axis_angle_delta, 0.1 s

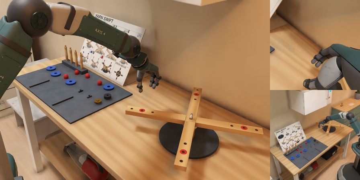R 328 -613 128, 7 2 -100, 28 -96 0, 46, tips 15 16 124, 23 77 125, 6 78 125. Base. Camera -530 -191 655, 80 -34 -49, -39 -92 1

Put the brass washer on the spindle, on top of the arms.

position: 3.4 0.7 -0.5; rotation: -0.14 0.40 0.90 8.3; gripper: 4.6; thumb: 0.0 0.0 0.0; index: 0.0 0.0 0.0; middle: 0.0 0.0 0.0
base: 0.0 0.0 0.0
